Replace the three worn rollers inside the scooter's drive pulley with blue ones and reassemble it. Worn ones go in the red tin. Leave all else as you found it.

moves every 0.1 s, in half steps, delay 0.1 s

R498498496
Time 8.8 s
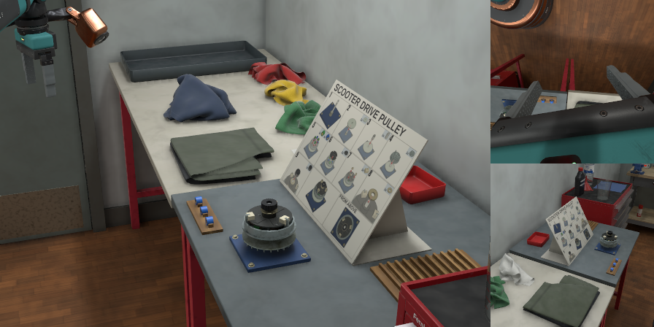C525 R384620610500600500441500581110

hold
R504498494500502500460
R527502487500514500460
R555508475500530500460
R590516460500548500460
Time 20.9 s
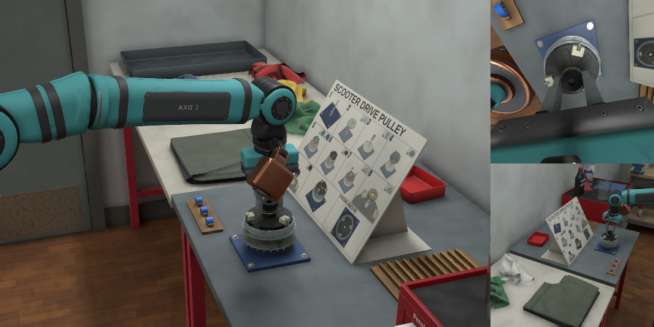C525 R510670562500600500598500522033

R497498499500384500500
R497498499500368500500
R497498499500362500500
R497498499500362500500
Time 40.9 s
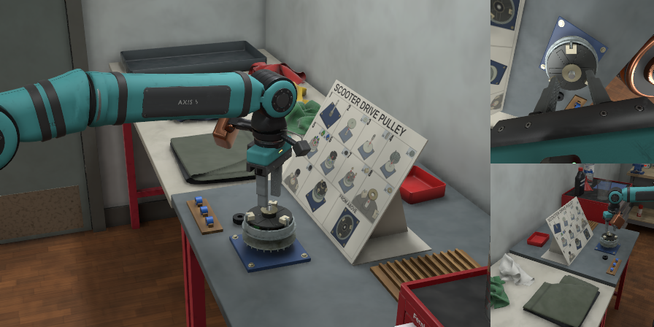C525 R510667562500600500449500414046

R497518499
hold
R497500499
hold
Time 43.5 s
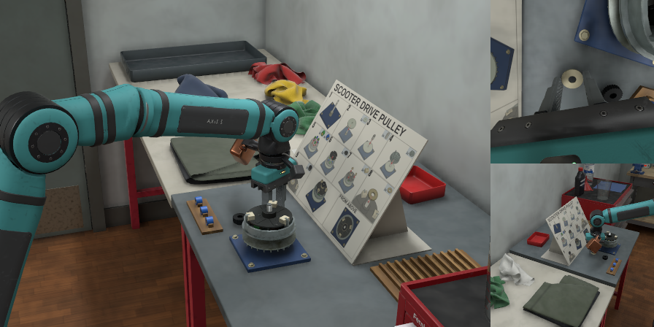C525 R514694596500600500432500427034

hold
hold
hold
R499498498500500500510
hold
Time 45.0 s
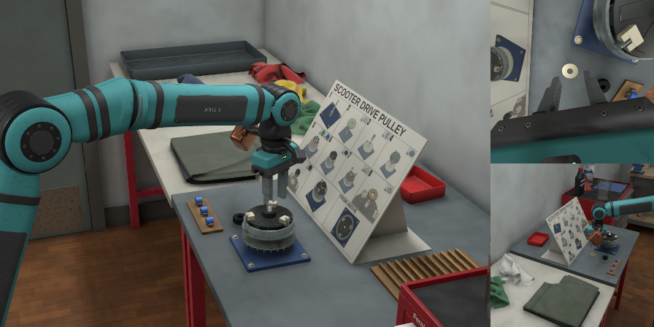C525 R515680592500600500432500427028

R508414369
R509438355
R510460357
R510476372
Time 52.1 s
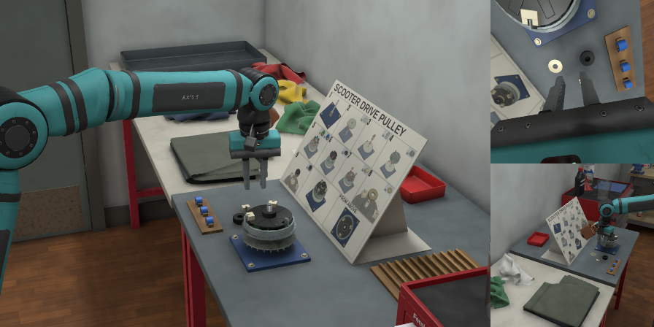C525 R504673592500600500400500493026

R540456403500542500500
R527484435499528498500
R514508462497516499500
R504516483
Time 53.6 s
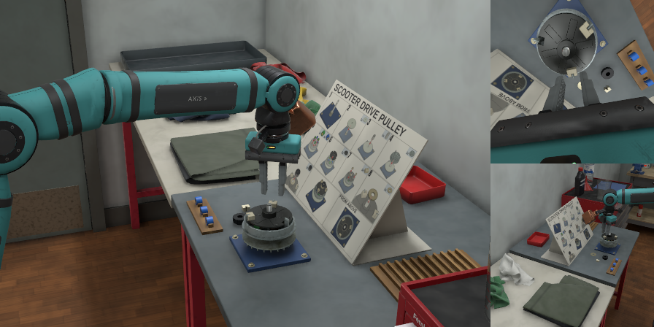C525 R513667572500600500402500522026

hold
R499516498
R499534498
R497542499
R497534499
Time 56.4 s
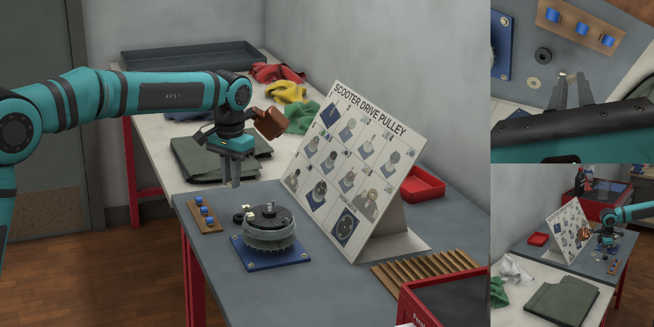C525 R488681609500600499423501564017

R490564508
R496544502
R499520498
hold
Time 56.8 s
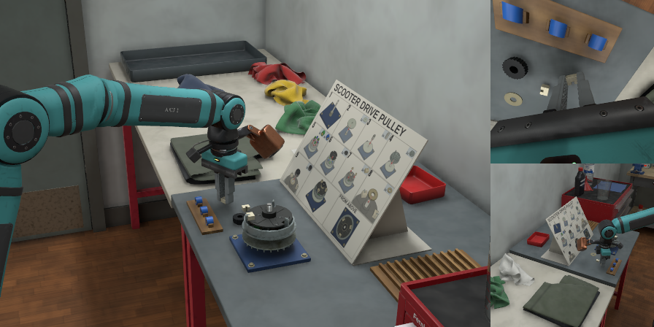C525 R485694614500600499426501568017

hold
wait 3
R500498496
hold
hold
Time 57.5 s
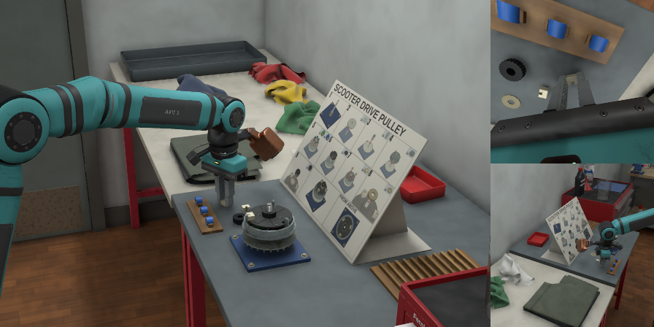C525 R485695613500600499426501568017

hold
hold
R499498498500500500510
R499498498500500500509
hold
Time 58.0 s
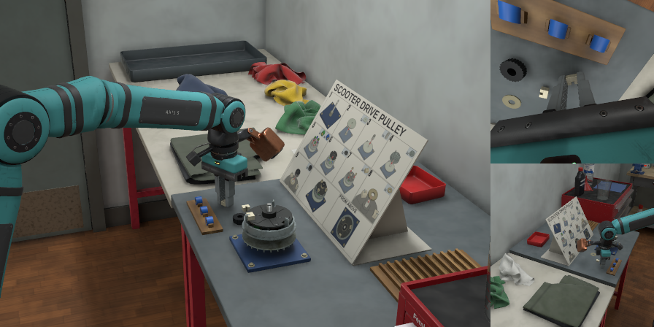C525 R486695613500600499426501568027

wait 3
R501472497
R502442495502502499500
R504408479502506499500
R508392458502512499500
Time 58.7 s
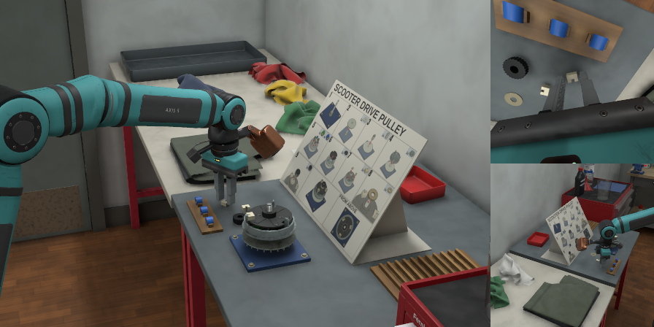C525 R486692613500600499427501568026

R521400420500522500500
R530420385500532500500
R537438361500538500500
R539446349500540500500
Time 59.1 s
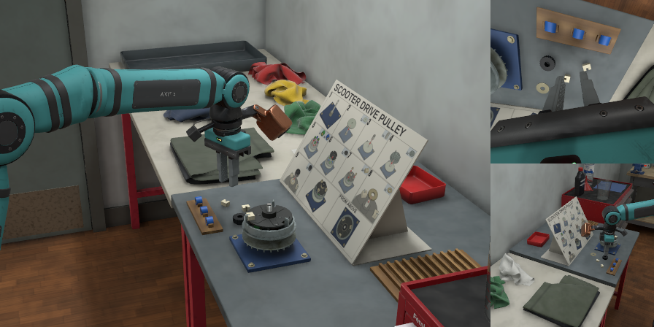C525 R489675602501600500435500576026

R540450347498542501500
R538452347498542501500
R536462359498538501500
R531474377500532500500
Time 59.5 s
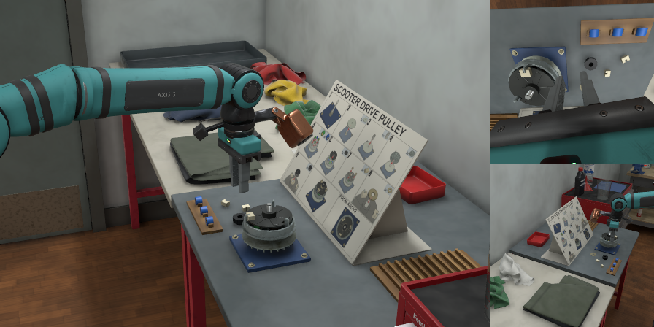C525 R496666577500600500455500589026

R522500413499522498500
R513520449497514499500
R504524479
hold
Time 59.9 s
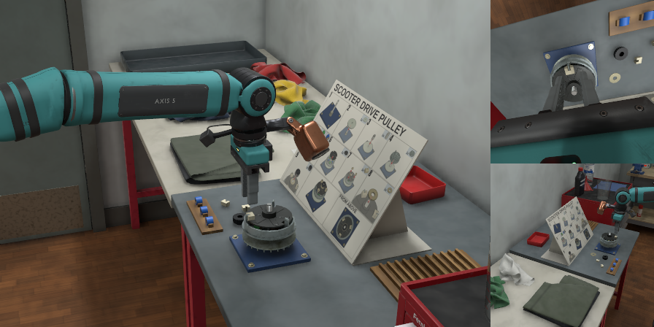C525 R500665560500600501470500595026

hold
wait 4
R498498501
hold
hold
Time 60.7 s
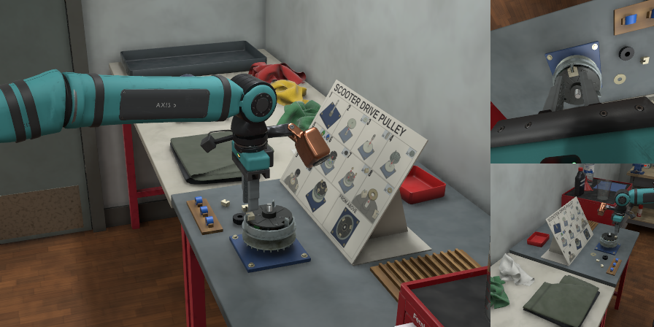C525 R500667559500600499471501596026

hold
R498516501
R498532501
R498540501
R497532499
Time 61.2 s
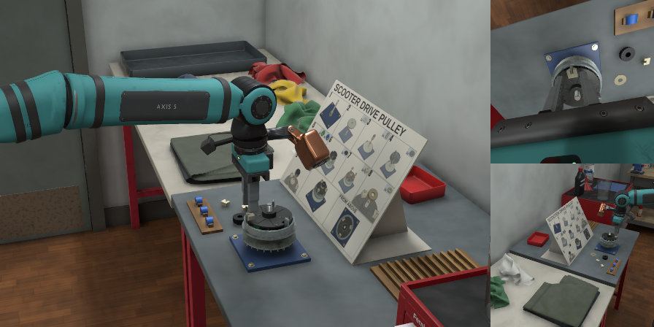C525 R500669559500600499471501596026

R497518499
R497506499
hold
hold
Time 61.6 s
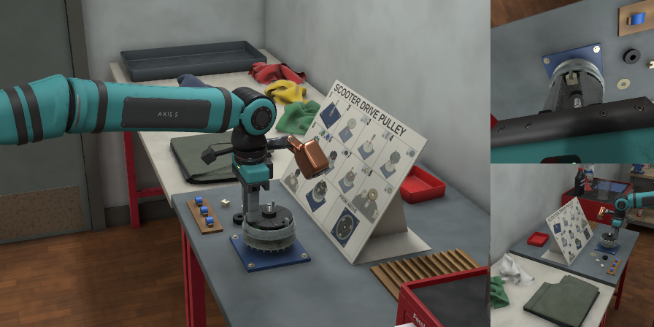C525 R500674559500600499471501596026

R497498499500500500474
hold
hold
hold
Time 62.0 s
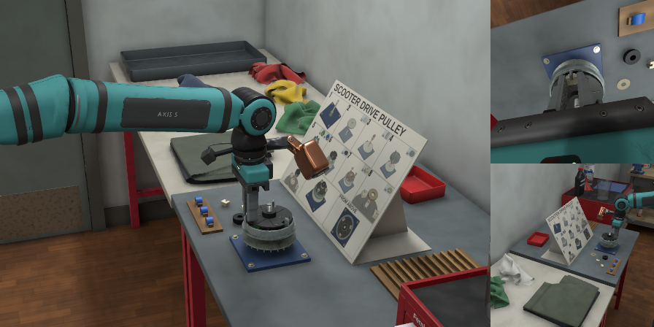C525 R500674559500600499471501596017

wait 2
R499472498
R501450497
R514442488499506498500
R534454473497514499500
R566482451496528500500
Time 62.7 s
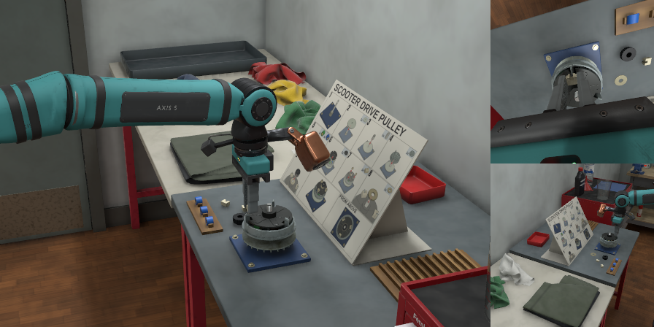C525 R501668559500600499471501596017

R593506431496540502500
R609536418496554502500
R610560415500562500500
R601584425501562497500
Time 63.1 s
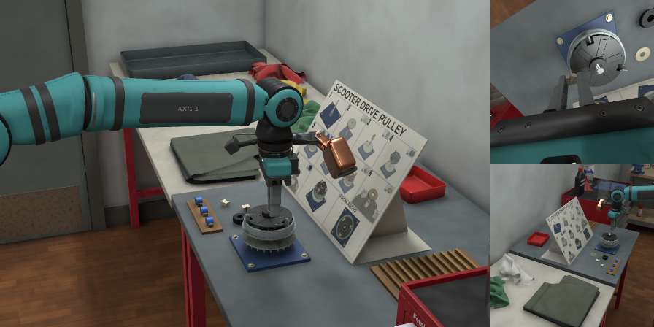C525 R515668549499600498492502600017

R587602440503556497500
R561606459503540497500
R536600478503522497500
R513574490501510497500
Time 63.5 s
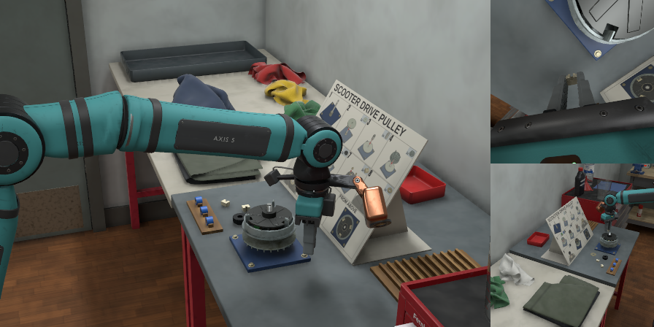C525 R531684538499600499526501597017

R501548497
R498522501
hold
hold
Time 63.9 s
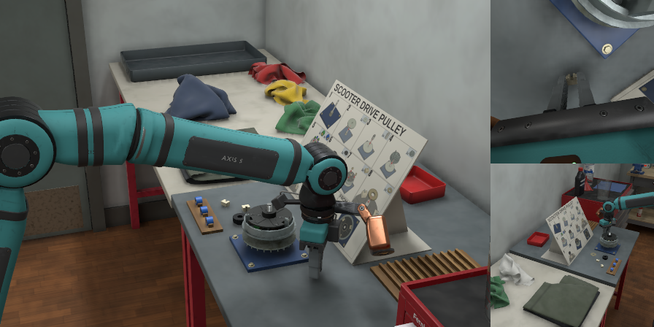C525 R533695536500600500530500595017

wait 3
R496498502
hold
hold
R496498502500500500510
R498498501500500500509
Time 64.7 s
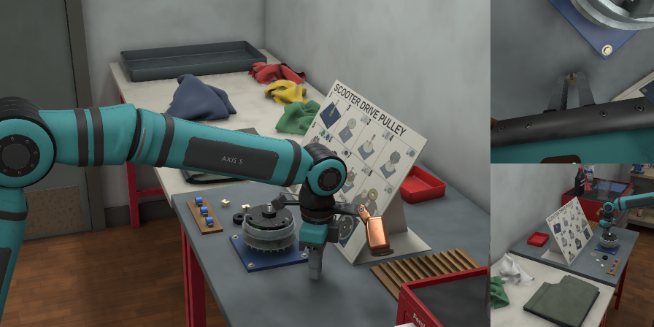C525 R533695536500600500530500595019

hold
hold
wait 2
R498474501
R496448502
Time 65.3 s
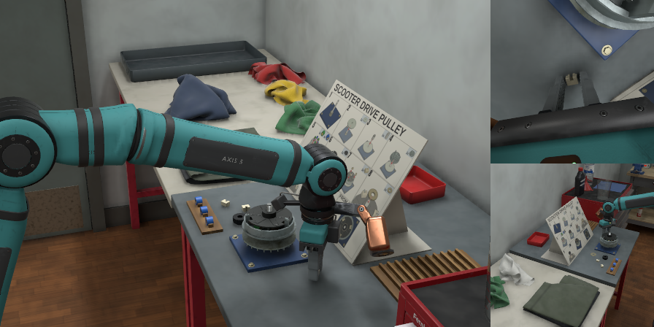C525 R533695536500600500530500595026

R489414511
R480396526500500500515
R463390550
R444398573
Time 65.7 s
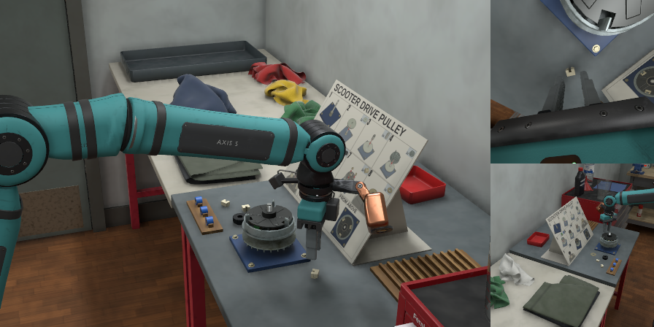C525 R531681539500600500530500595038

R425416590
R415430596
R415450587
R424466573
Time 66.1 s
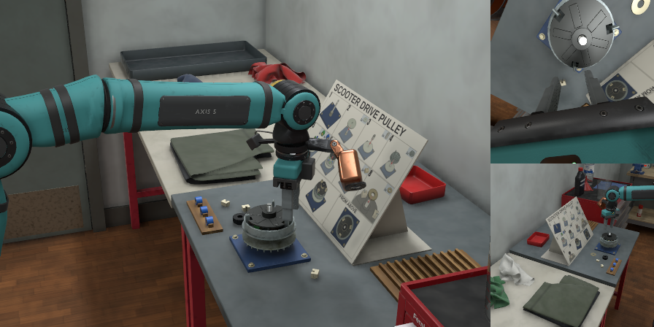C525 R519667554500600500530500595041

R447492548
R468512528
R488518512
hold
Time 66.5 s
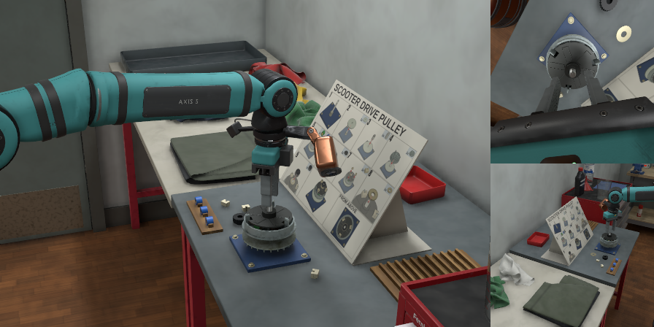C525 R510666562500600500530500595041

hold
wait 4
R498498496
hold
hold
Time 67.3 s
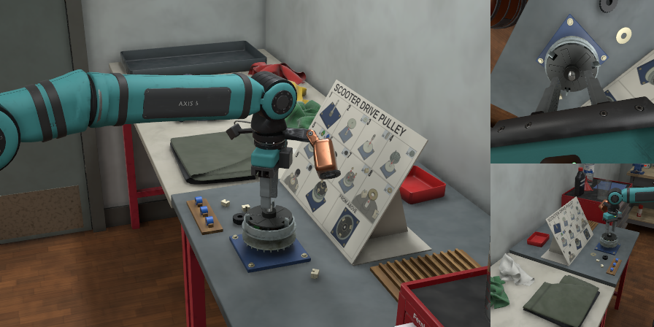C525 R510667562500600500530500595041

hold
hold
R498514501
R498532501
R498540501
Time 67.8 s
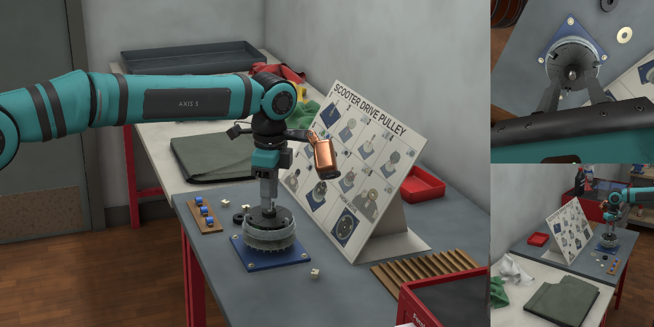C525 R510667562500600500530500595041

R497532499
R497516499
R497506499
hold
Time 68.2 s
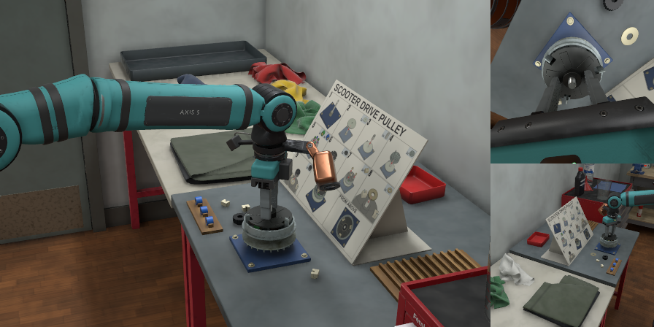C525 R510674562500600500530500595041

hold
R497498499500500500460
hold
hold
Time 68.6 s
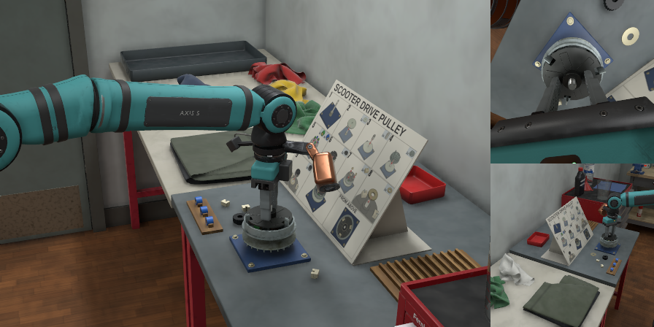C525 R510674562500600500530500595031

hold
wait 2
R497474499
R497452499
R499430498
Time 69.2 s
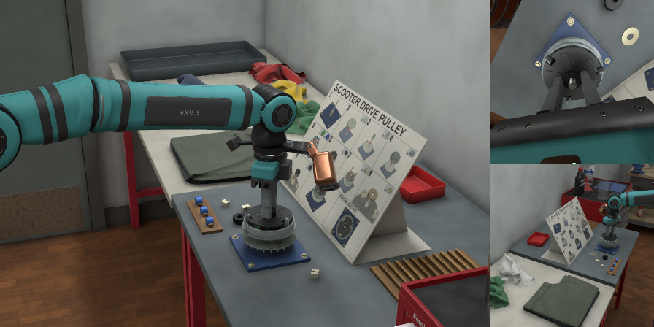C525 R510672562500600500530500595029

R498428490
R501448465
R501472435
R501500398
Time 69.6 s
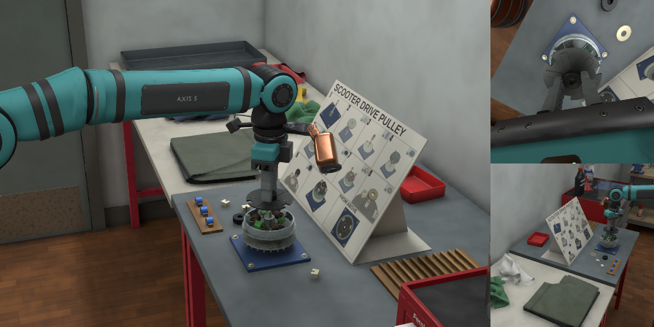C525 R510662559500600500530500595029

R502522376
R504548370
R506572378499500498500
R504602405
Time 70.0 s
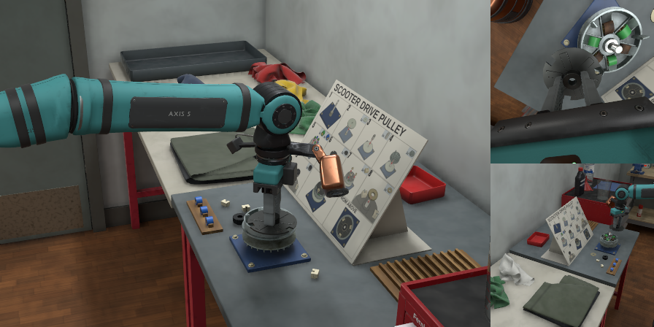C525 R511667539499600501530500595029

R503618434
R500616463
R499598481
R497566493
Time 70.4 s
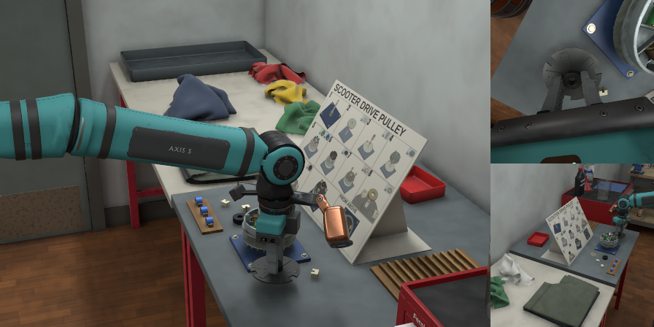C525 R512687528500600500530500595029

R497540499
R498518501
R498506501
hold
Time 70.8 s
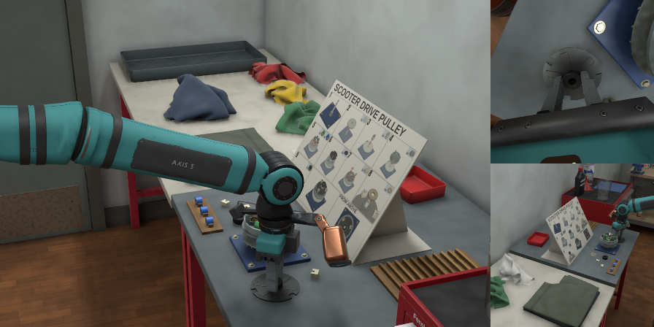C525 R512695527500600500530500595029

hold
R498498501500500500511
hold
hold
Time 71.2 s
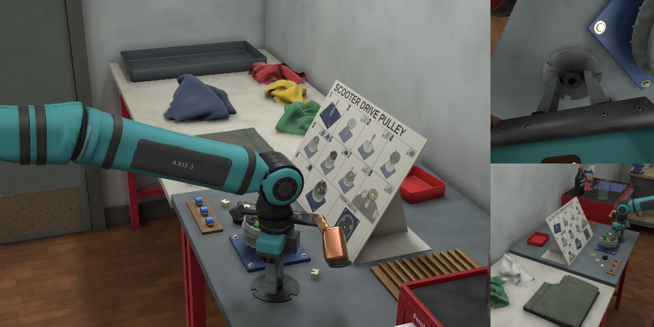C525 R512695527500600500530500595040

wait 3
R497472499
R496446502
R492410512
R488392529500498500478
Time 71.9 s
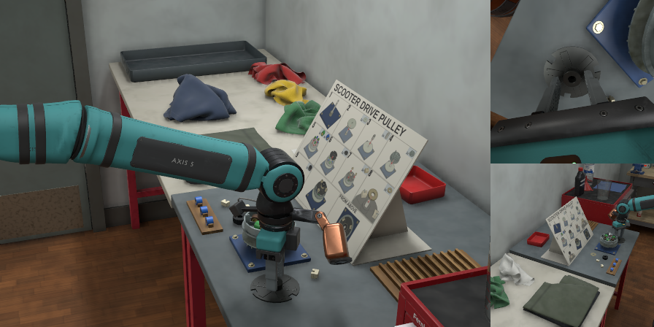C525 R512692527500600500530500595040

R477386559500494500500
R469396591500492500500
R465418619500492500500
R465440634500492500500
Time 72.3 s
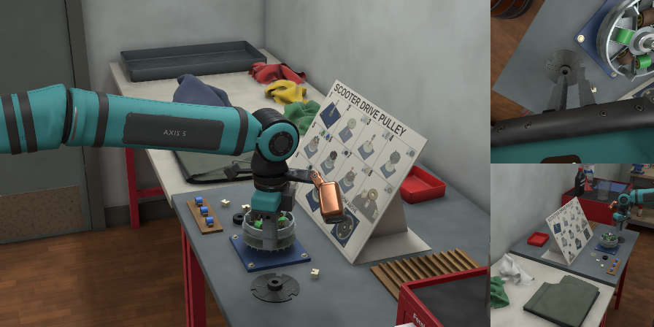C525 R509674536500600500528500596018

R470464632500492500500
R473482617
R482506581502496499500
R488522548
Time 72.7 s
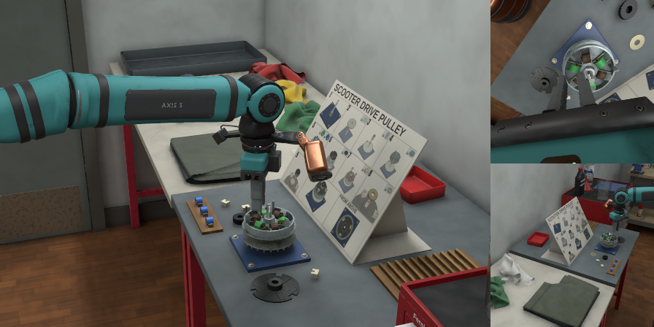C525 R504666558500600499523501597018

R494522518
hold
R498502501
hold
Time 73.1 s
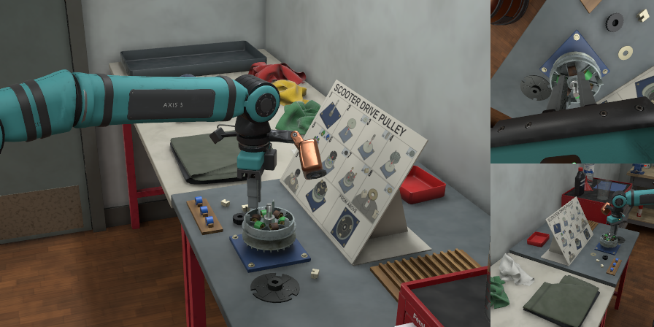C525 R503669564501600500522500597018

hold
hold
R499518498
R499538498
R499548498
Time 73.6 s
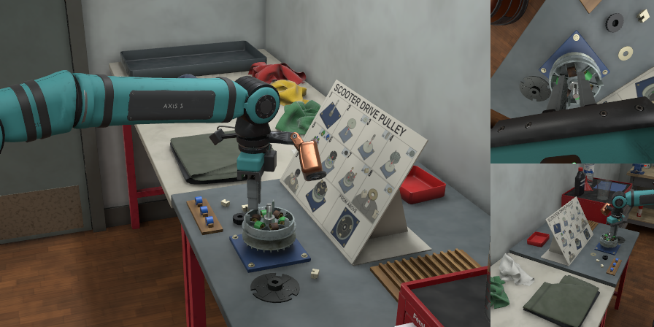C525 R503671564501600500522500597018

R499540498
R499522498
hold
hold
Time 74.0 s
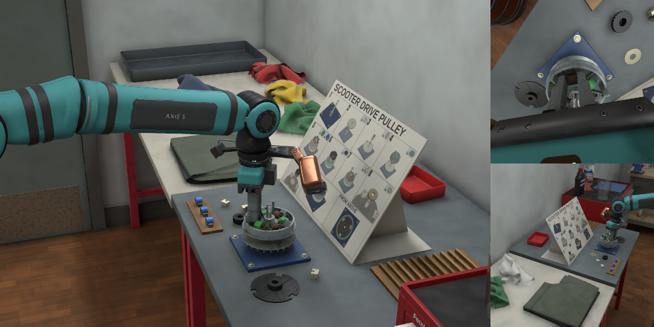C525 R503678564500600500522500597018

hold
R497496499500500500482
hold
hold
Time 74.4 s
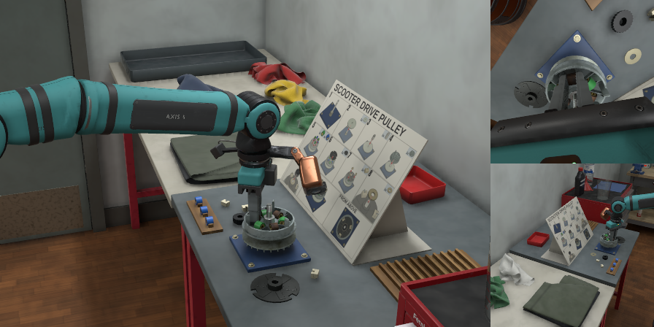C525 R503678564500600500522500597014

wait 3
R498474501
R498450501
R500426500
R503416497500498500500
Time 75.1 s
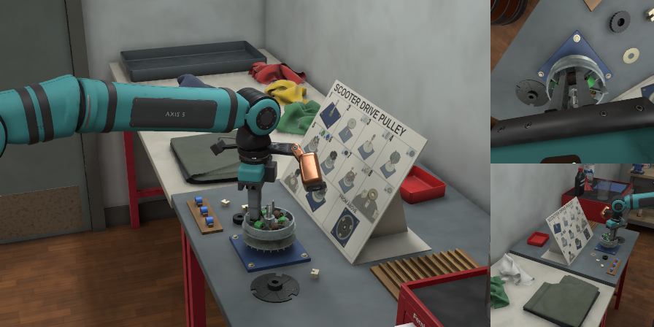C525 R503674564500600500522500597015

R520406490498492496500
R542402482499482492500
R582418468498470486500
R614440457499458481500
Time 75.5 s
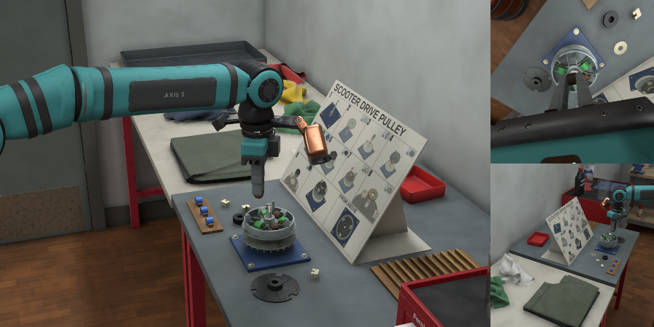C525 R506659563502600500518500598015

R639462448499448477500
R647474447500444474500
R651476446504444472500
R651478446506444474500
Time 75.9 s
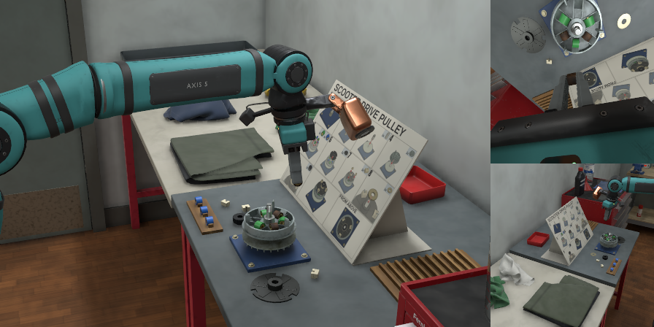C525 R527651556514599502490500600015

R649478446508444473500
R647478447511444474500
R648478449512444476500
R648478449514444477500
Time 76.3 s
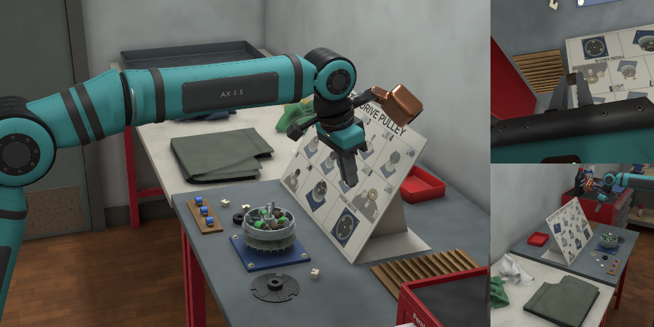C525 R553647547526596513458500591015

R647478452517444478500
R642478451518444480500
R639476453520446481500
R631478456519448483500
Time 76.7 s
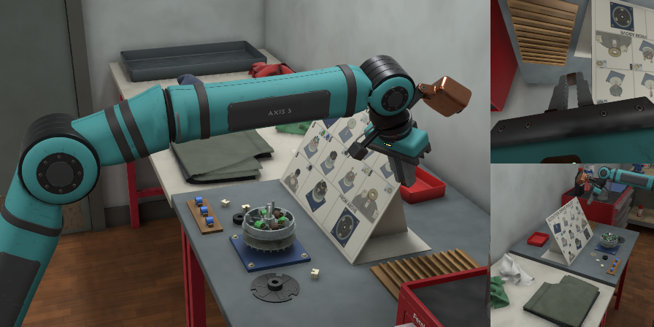C525 R578644538530590530430499571015

R612480462518456486500
R585484471515464489500
R548490484510478494500
R521494493
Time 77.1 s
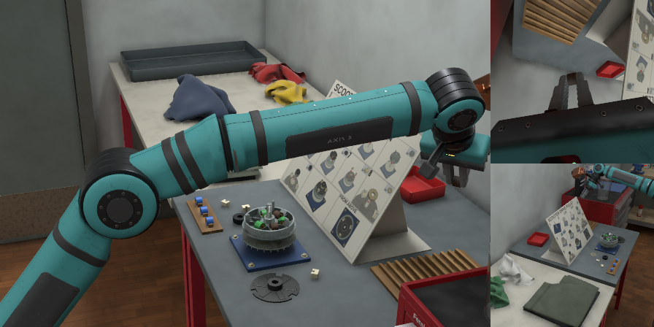C525 R599641532527584547413500549015

R503496501
hold
hold
hold
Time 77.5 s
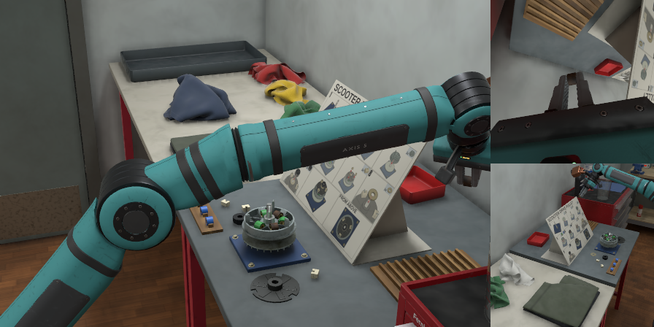C525 R602640531526582550411500545015

hold
R496496502
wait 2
R496496502 B500501499
B501505498
B502510495
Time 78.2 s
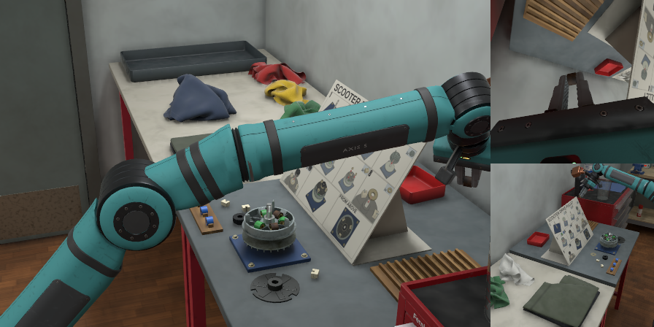C525 R602640531526582550411500546015

B503516492
B504521489
B505527486
B506532484
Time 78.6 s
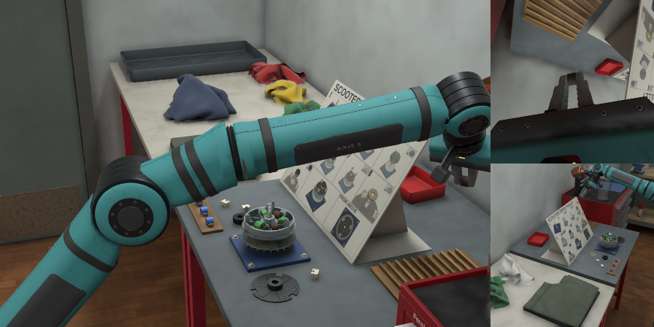C525 R600640531527582550412500548015

B507537481
B508541479
B509545476
B510550474
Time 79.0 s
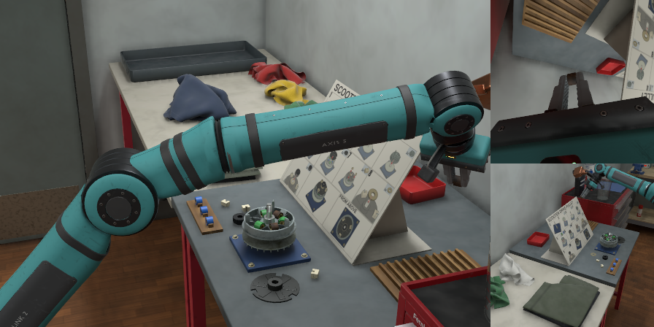C525 R597640531530582548415500553015

B511554472
B512558470
B513562468
B513565466
